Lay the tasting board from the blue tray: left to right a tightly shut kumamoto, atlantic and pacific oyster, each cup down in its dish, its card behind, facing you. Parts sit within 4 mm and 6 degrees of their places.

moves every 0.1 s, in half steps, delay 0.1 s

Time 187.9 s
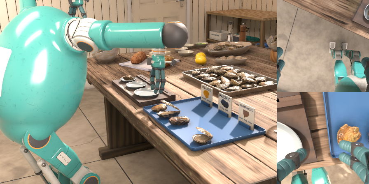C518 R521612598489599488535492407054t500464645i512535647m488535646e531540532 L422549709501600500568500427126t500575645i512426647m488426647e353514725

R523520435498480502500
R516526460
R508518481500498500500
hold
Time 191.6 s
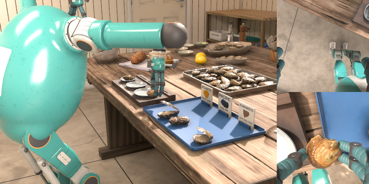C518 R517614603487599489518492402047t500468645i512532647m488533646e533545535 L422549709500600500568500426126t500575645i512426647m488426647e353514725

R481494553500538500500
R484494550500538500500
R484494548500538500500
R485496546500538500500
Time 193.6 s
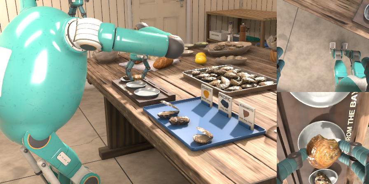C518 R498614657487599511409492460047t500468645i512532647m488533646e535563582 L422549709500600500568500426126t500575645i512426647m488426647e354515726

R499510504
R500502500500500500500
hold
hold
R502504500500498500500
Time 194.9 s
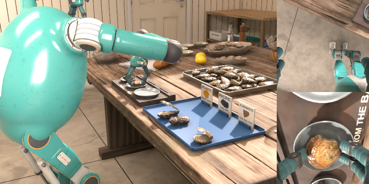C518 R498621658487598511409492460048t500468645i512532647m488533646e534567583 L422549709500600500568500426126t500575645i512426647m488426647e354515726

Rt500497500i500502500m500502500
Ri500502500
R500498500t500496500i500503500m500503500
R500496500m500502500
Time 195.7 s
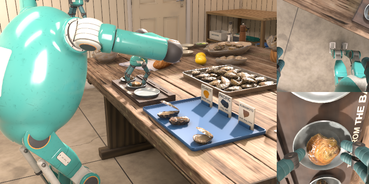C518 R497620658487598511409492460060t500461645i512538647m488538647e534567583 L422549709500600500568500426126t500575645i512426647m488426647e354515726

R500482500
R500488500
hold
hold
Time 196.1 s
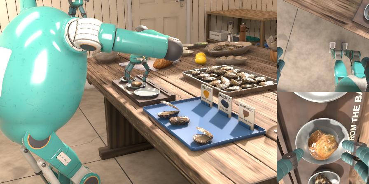C518 R498616658487598511409492460064t500459645i512540647m488539647e535565583 L422549709500600500568500426126t500575645i512426647m488426647e354515726

hold
R504482493e505482495
R508464479500498500500t500504500i500496500m500496500
R517464452498490500500t500505500i500495500m500495500
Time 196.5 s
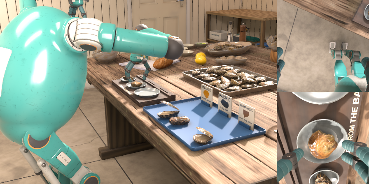C518 R499612656487598511409493460063t500459645i512539647m488539647e536561581 L422549709501600500568500426126t500575645i512426647m488426647e354515726

R527474424498482498500t500505500i500495500m500495500
R534480409498476498500t500502500i500499500m500499500
R537484403496470497500t500505499i500496499m500496499
R538488401496466497500t500502500i500498500m500498500
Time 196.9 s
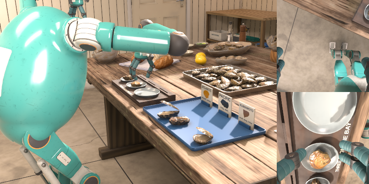C518 R506607638487599508417493444054t500464645i512535647m488535646e538555563 L422549709501600500568500426126t500575645i512426647m488426647e354515726

R535488403496466497500t500506499i500495499m500495499
R535488407497464495500t500499500i500501500m500500501
R534488409497464495500i500501500
R534488411499464496500t500497501
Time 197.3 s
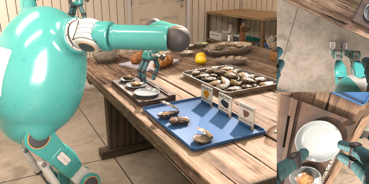C518 R514605617489599503435495425050t500466645i512533646m488533647e535546542 L422549709501600500568500426126t500575645i512426647m488426647e354515726

R533488415499464496500t500499501m500501500
R531488414499464496500
R531488414499464496500
R531488416499462496500
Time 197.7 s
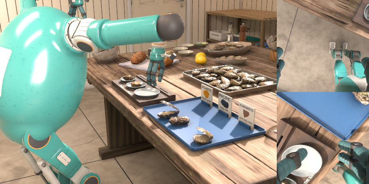C518 R522602598492600500457496410051t500465646i512533646m488534647e526531524 L422549709501600500568500426126t500575645i512426647m488426647e354515726

R531490416499462496500
R533490413501464496500
R534488411501464496500e424416463
R535490407501464496500
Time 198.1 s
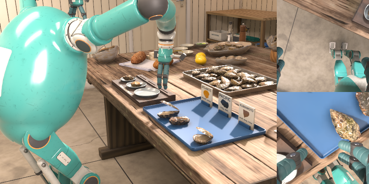C518 R529599579495600498483497401051t500465646i512533646m488534647e511512514 L422549709501600500568500427126t500575645i512426647m488426647e354515726

R535496405503464496500
R537510403503464496500
R536524409501466496500
R530548422501470496500
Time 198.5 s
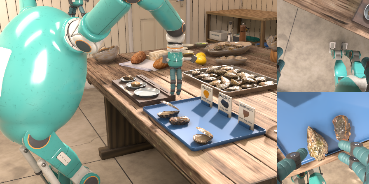C518 R537601558498600499509499400051t500465646i512533646m488534647e498502511 L422549709501600500568500426126t500575645i512426647m488426647e354515726

R522566441501476496500
R513566466500484498500
R505554487
R502532498
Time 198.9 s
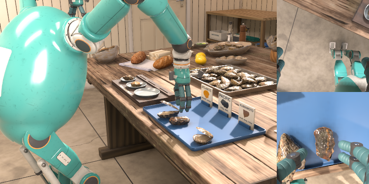C518 R541615549500600500521500402051t500465646i512533646m488534647e502505511 L422549709500600500568500426126t500575645i512426647m488426647e354515726

hold
R500500500
hold
R498502500
R494512497500498500500
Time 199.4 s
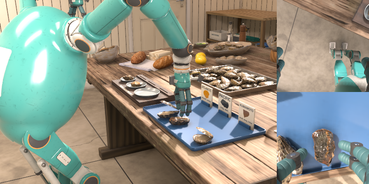C518 R541616549500600500521500402051t500465646i512533646m488534647e503506511 L422549709501600500568500426126t500575645i512426647m488426647e354515726

R489522494
R491530496
R496534499500498498500
R502534500
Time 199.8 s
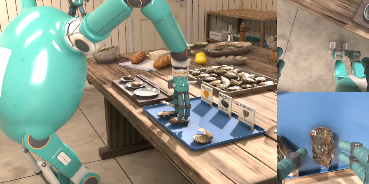C518 R539621549500600500522500403051t500465646i512533646m488534647e505508512 L422549709500600500568500426126t500575645i512426647m488426647e354515726

R502528498
R500516500
R500506500
hold
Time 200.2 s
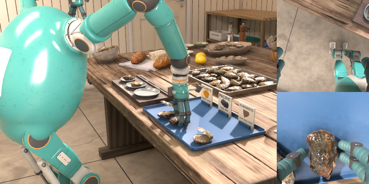C518 R539626548500600500523500403051t500465646i512533646m488534647e508510512 L422549709500600500568500426126t500575645i512426647m488426647e354515726

Rt500504500i500496500m500495500
Rt500505500i500495500
Rt500505500m500495500
Rt500505500i500495500m500495500
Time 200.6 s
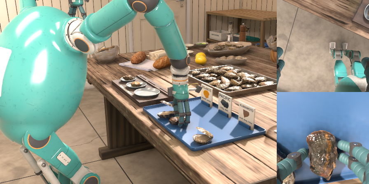C518 R539626548501600500523500403046t500468646i512531646m488531647e508510512 L422549709500600500568500426126t500575645i512426647m488426647e354515726

Rt500505500i500495500m500494500
Rt500501500i500500501m500498500
Rt500504499i500498500m500497499
Rt500509497i500494498m500494498
R500498500t500512496i500491497m500491497
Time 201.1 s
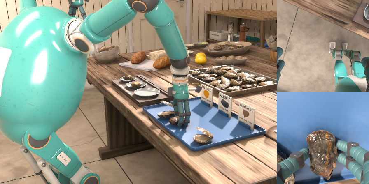C518 R539626548501600500523500403039t500471646i512528647m488528647e508510512 L422549709500600500568500426126t500575645i512426647m488426647e354515726

R500490500
R500482500t500511497m500491498
R498472500i500492498
R498466500
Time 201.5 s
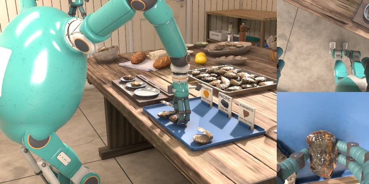C518 R539624548501600500523500403038t500472645i512527646m488527646e507509512 L422549709500600500568500426126t500575645i512426647m488426647e354515726

R500476500
hold
hold
hold
R500478502e485494491
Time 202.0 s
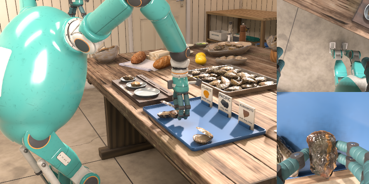C518 R539620548501600500523500403038t500472645i512527646m488527646e504506512 L422549709500600500568500426126t500575645i512426647m488426647e354515726

R497452506502504500500
R493432515502518500500
R489426526500530502500
R483434544498534502500
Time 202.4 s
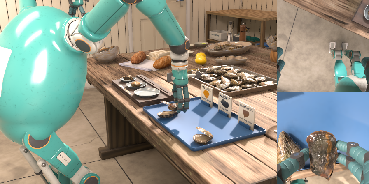C518 R538611550501600501517500401038t500472645i512527646m488527646e499502510 L422549709500600500568500426126t500575645i512426647m488426647e354515726

R479450555500536502500
R478470561500538500500
R477486563500538500500
R476498562500538500500
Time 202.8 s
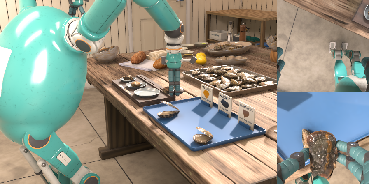C518 R534599563500600500486500401038t500472645i512527646m488527646e498500512 L422549709500600500568500426126t500575645i512426647m488426647e354515726

R478504561500538500500
R478508559500538500500
R479510557502538500500
R479512557502538500500
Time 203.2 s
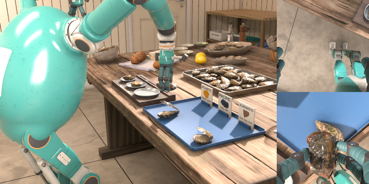C518 R528600576500600500459500409038t500472645i512527646m488527646e508507514 L422549709500600500568500426126t500575645i512426647m488426647e354515726

R481512557500538502500
R481512557500538502500
R479512557500538500500
R479512557500538498500
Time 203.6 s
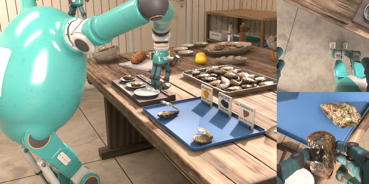C518 R524603589499600500435499424038t500472645i512527646m488527646e520523519 L422549709500600500568500426126t500575645i512426647m488426647e354515726

R478514559500538500500e551576541
R478514561500540500500e549574552
R477514563500538500500
R475516566500538500500
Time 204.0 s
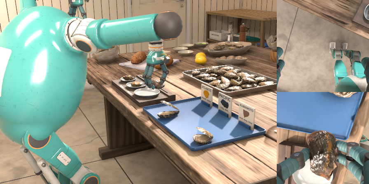C518 R518606602500600500416500446038t500472645i512527646m488527646e530541530 L422549709500600500568500427126t500575645i512426647m488426647e354515726

R476514571500538500500
R473520576500538500500
R471524576500534500500
R476532560500524500500
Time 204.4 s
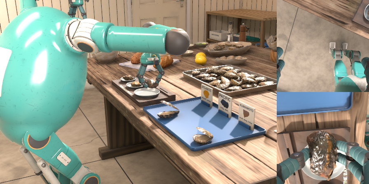C518 R512610618500600500404499471038t500472645i512527646m488527646e537556550 L422549709500600500568500427126t500575645i512426647m488426647e354515726

R486534538502512500500
R492522519
hold
R500500500
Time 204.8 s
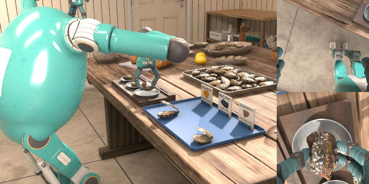C518 R509616625499600500402499479038t500472645i512527646m488527646e537561555 L422549709500600500568500426126t500575645i512426647m488426647e354515726

hold
hold
R502504498
R503510496500498500500
R502516498
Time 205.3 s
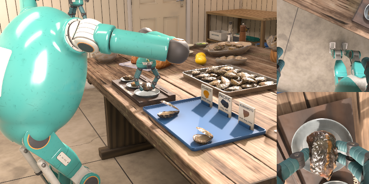C518 R510617625499600500402499478038t500472645i512527646m488527646e537561555 L422549709500600500568500426126t500575645i512426647m488426647e354515726

R500518500
R500518500
R500516500t500508498i500494499m500493499
R500510500t500503500i500498500m500498500
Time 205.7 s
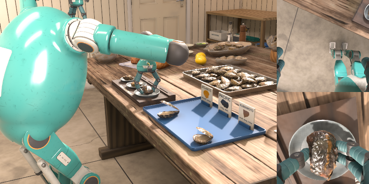C518 R510621625499600500402499478038t500472645i512527646m488527646e536563554 L422549709500600500568500426126t500575645i512426647m488426647e354515726

R500504500t500499500i500501500m500501500
R500502500t500498500i500502500m500502500
Rt500497500i500503500m500503500
R500498500t500497500i500503500m500503500
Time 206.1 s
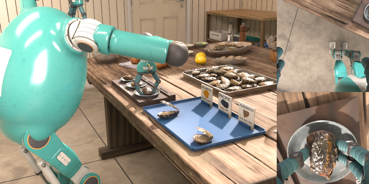C518 R510622625499600500402499478042t500470645i512529646m488529647e536564554 L422549709500600500568500426126t500575645i512426647m488426647e354515726

R500496500t500497500i500503500m500503500
R500494500t500496500i500503500m500504500
R500494500i500503500m500504500
R500490500t500495500i500505500m500505500
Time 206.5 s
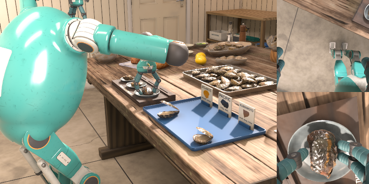C518 R510620625499600500402499478050t500466645i512533646m488533647e536563554 L422549709500600500568500426126t500575645i512426647m488426647e354515726

R500488500
R500484500
R500480500
R500486500
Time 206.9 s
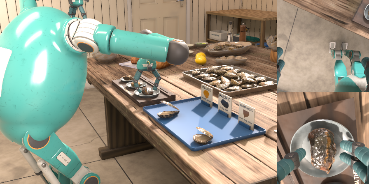C518 R510617625499600500402499478057t500462645i512536646m488536647e537561555 L422549709500600500568500426126t500575645i512426647m488426647e354515726

hold
hold
R505482495
R513466484t500504500i500496500m500496500
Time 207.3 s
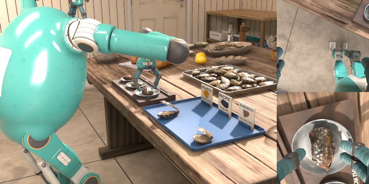C518 R510615624499600500402499478058t500462645i512537646m488537647e537560554 L422549709500600500568500426126t500575645i512426647m488426647e354515726

R534466464t500512500i500488500m500488500
R554474445498498500500t500512500i500488500m500488500e489444431
R564480433t500512500i500488500m500488500
R569484428500496500500t500502500i500499500m500498500
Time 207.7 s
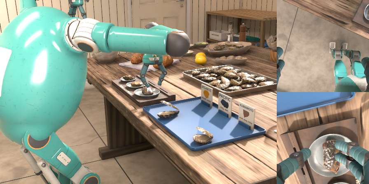C518 R521609614500600500403500477034t500474646i512525647m488525647e535549540 L422549709501600500568500426126t500575645i512426647m488426647e354515726

R570488426t500506499i500496499m500495499
R572486426500496500500t500502500i500498500m500498500
R571486428500496500500t500505499i500496499m500496499
R571488428500496500500t500502500i500498500m500497500
